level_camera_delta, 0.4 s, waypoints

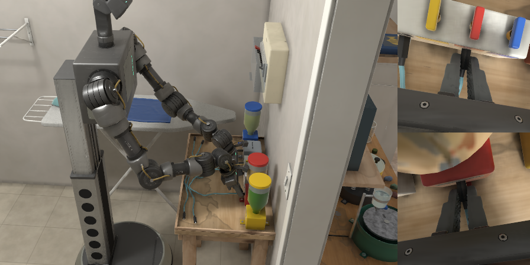R 206 1249 1368, 45 89 -3, -6 0 -100, 11. L 216 1249 1510, 45 89 -2, -7 1 -100, 11. Base. Camera 1298, 1 56 83, 100 -2 0

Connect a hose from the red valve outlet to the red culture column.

R506493499501501497489 L519501499498500498489 B501500500
